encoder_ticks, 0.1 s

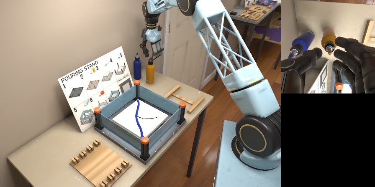R joints 37 46 -14 74 12 62 147, 635 -571 198, 0 0 -100, -94 33 0, 25, tips 0 -25 176, 30 23 178, 0 23 178, -30 24 178. Torso joints 551. Base. Camera 251 622 897, 27 -73 -62, -94 -35 0
2464,2573,1887,2886,2179,2748,3722,25,0,-25,176,30,23,178,0,23,178,-30,24,178,551,0,0,2048

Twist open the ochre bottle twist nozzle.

2465,2578,1888,2892,2183,2735,3719,26,0,-26,176,30,23,178,0,24,178,-30,24,178,551,0,0,2048
